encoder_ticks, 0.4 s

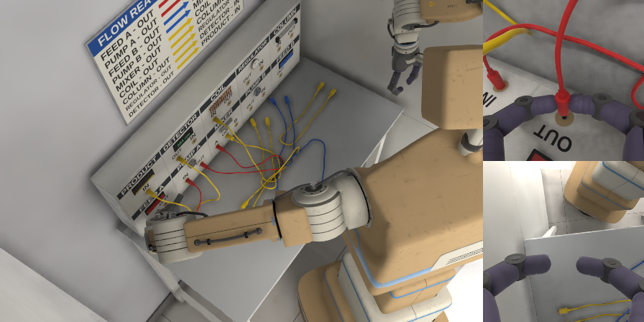R joints 109 0 -125 72 -71 37 43, 405 -148 231, -19 -9 -98, -42 91 0, 22, tips 0 -20 130, 0 19 130. L joints 53 76 -118 71 13 13 51, 370 585 35, 61 -14 -78, -48 72 -50, 7, tips 0 12 130, 0 -12 130. Torso joints 660. Base. Camera -323 472 1390, 50 -8 -86, -31 -95 -9
3288,2048,626,2869,1235,2468,2538,22,0,-20,130,0,19,130,2653,2912,710,2852,2195,2196,2628,7,0,12,130,0,-12,130,660,0,0,2048

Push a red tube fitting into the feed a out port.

3288,2046,625,2868,1235,2469,2538,23,0,-20,130,0,20,130,2657,2893,718,2806,2180,2224,2639,0,0,2,124,0,4,120,660,0,0,2048
